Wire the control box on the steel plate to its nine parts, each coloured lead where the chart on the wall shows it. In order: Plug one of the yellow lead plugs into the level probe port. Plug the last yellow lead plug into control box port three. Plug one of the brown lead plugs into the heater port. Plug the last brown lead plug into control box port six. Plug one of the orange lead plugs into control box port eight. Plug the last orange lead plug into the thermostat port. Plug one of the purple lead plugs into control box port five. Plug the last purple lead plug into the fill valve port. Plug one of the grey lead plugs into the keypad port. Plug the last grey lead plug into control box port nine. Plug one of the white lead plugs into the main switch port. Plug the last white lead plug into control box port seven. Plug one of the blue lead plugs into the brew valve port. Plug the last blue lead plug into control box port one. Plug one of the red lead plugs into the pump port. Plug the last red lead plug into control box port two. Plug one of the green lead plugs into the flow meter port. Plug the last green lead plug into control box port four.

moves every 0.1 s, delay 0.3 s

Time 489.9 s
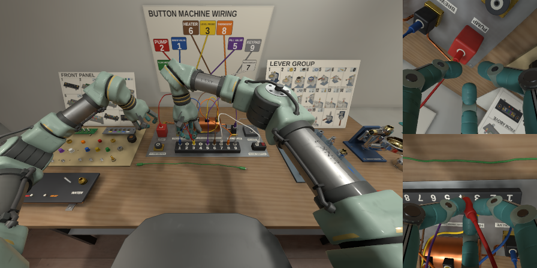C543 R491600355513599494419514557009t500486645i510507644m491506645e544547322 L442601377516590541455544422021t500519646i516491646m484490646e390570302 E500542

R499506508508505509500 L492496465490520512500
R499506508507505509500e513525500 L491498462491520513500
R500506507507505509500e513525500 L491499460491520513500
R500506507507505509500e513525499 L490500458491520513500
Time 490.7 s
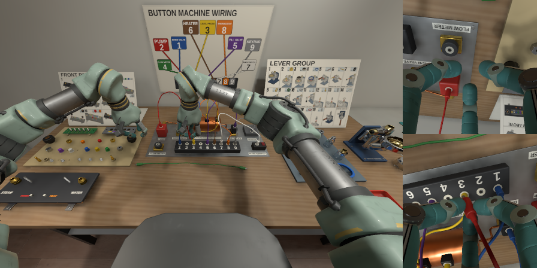C543 R489604361494599510426488566009t500486645i510507644m491506645e554559323 L436599356502598518417511446023t500520646i517491646m483490646e385557299 E500542

R497513509507505508500 L490500458490520512500
R495520513506504508500 L490500458490520513500
R492526514505504507500 L490500458491520513500
R492529513505503506500e493534493 L490500459491519513500
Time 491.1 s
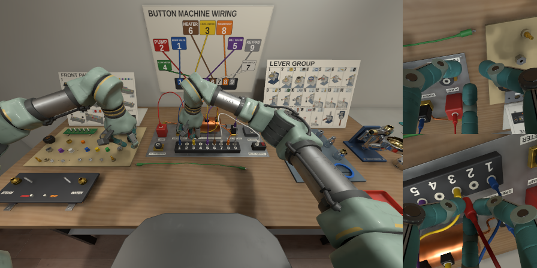C543 R488607364485597519432475569009t500486645i510507644m491506645e559566322 L432600342490599509406494465023t500520646i517491646m483490646e382552296 E500542

R493525509505503505500e492532493 L492500465493516510500
R495519506504502504500e493527493 L494499472494512508500
R498511503 L497499483496507505500
hold
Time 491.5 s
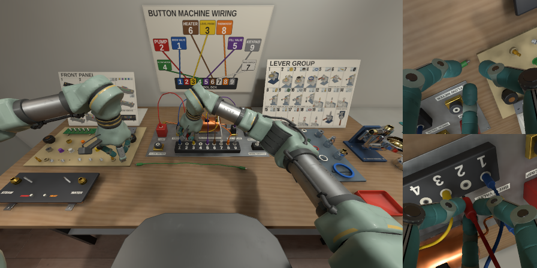C543 R486615368478594526438466571009t500486645i510507644m491506645e559575321 L428600329478597503403478488023t500520646i517491646m483490646e380547293 E500542

R500501500
hold
hold
hold
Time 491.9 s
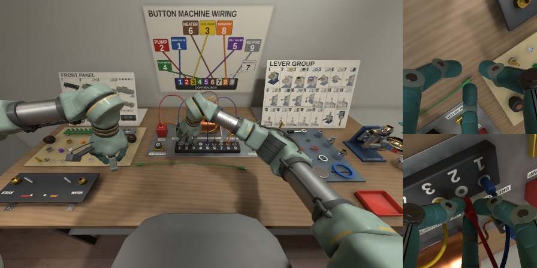C543 R484620371476592530440462571009t500486645i510507644m491506645e558582319 L426601322471596500404471500023t500520646i517491646m483490646e380544293 E500542

hold
Ri483495490
R501498499
hold
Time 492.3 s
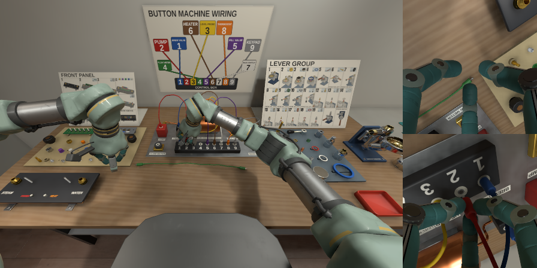C543 R484620371476592530440462571009t500486645i510507644m491506645e558582319 L426601322471596500404471500023t500520646i517491646m483490646e380544293 E500542

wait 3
R500500500501501500500
R500503500
R501505500501501500500
R501506499
R501506499
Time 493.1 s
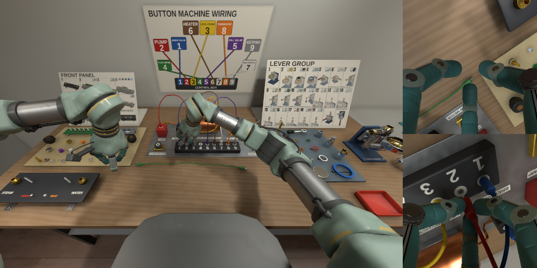C543 R484620371476592530441461571009t500486645i510507644m491506645e558582319 L426601322471596500404471500023t500520646i517491646m483490646e380544293 E500542

R501507499501500500500
R501508499
R501508499i484495491m516497492
R501508499i484496491
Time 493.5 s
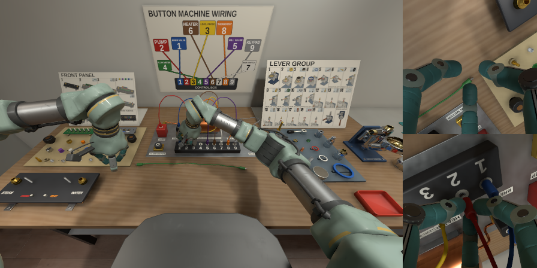C543 R484623371476592531441461571008t500486645i510507644m491506645e558583318 L426601322471596500404471500023t500520646i517491646m483490646e380544293 E500542

R501507499i485496492m515498493 L501499499
Rt500508497i488491493m513491492
hold
R501505499t500507497
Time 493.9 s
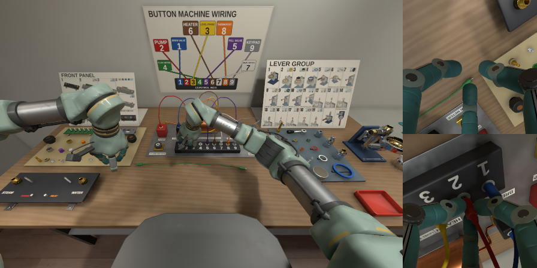C543 R484624372476592532441460570009t500487644i510508644m491507645e558585318 L426601322471596500404471500023t500520646i517491646m483490646e380544293 E500542

hold
hold
R501505499499500501500t500513493i480488487m520488486
R502505499498500502500t500517491i476485483m524485482
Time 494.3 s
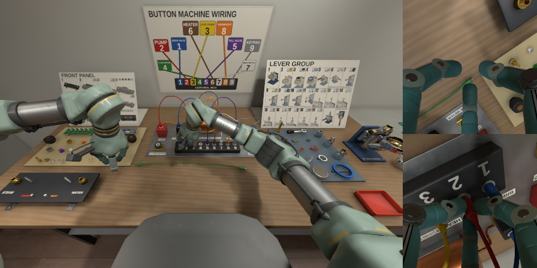C543 R484625372476592532441460570008t500487644i511507644m491506645e558585318 L426601322471596500404471500023t500520646i517491646m483490646e380544293 E500542

R502507499t500517490i476485482m525485481
R502509499
R501511499
R501512499
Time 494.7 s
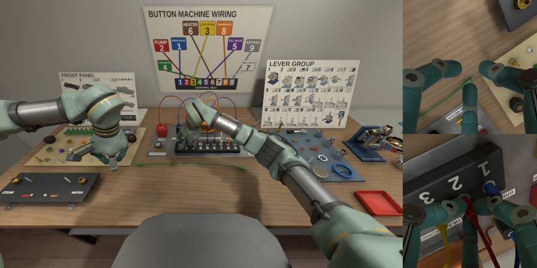C543 R484625372475592531442460571007t500488644i510507644m491506645e558586318 L426601322471596500404471500023t500520646i517491646m483490646e380544293 E500542

hold
hold
hold
R501504500
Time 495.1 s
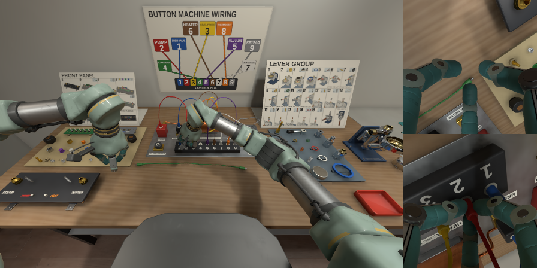C543 R484626372474592531442460571007t500488643i510507644m491506644e558587318 L426601322471596500404471500023t500520646i517491646m483490646e380544294 E500542

R501499500
R501497500
R501495499t500512493i481489488m519489487
R501495499t500505498i493496497m507496497
Rt500500499i500501500m500501500
Rt500499500i501502500m498502500
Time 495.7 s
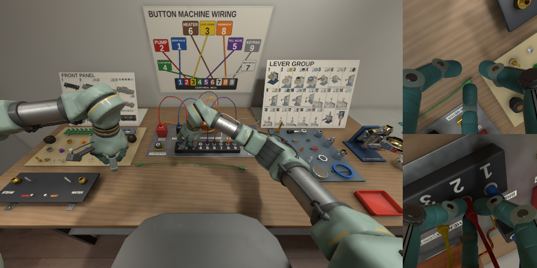C543 R484626372474592530442460571007t500488644i510506644m491505644e558586318 L426601322471596500404471500023t500520646i517491646m483490646e380544293 E500542

hold
Rt500500499i500501499
R501497499
R501493499
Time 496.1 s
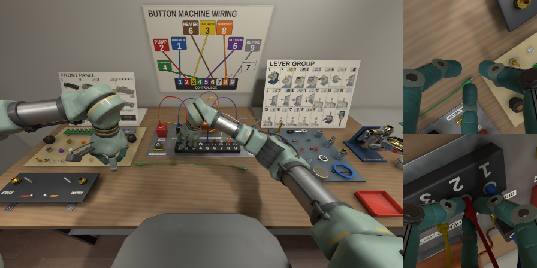C543 R484625371474592530442461571011t500485644i512507645m489506645e558586318 L426601322471596500404471500023t500520646i517491646m483490646e380544293 E500542

R501487499 L501499500
R502476497 L503503504
R505467494499499500500 L505507509500499500500
R511465487497495496500i501500500m499501500 L507511513
